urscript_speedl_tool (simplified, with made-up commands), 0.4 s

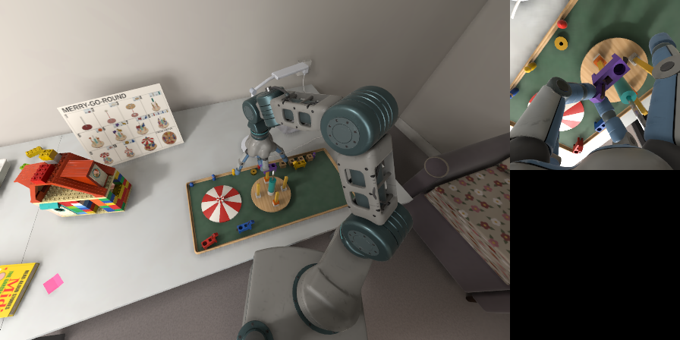R 27 617 454, 7 100 -5, 28 -6 -96, 4, tips 0 -11 156, 97 0 156, 0 12 157, -98 0 156. Base. Head 8 55. Camera 1526, 0 82 57, 100 0 0

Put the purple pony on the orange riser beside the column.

speedl(in_tool([-0.003, -0.003, 0.047, 0.00, 0.00, 0.00]), a=5)
rq_move(255)
set_thumb([0.000, 0.000, 0.000])
set_index([0.000, 0.000, 0.000])
set_middle([0.000, 0.000, 0.000])
set_ring([0.000, 0.000, 0.000])
set_base([0.000, 0.000, 0.000])
set_head([0.00, 0.00])
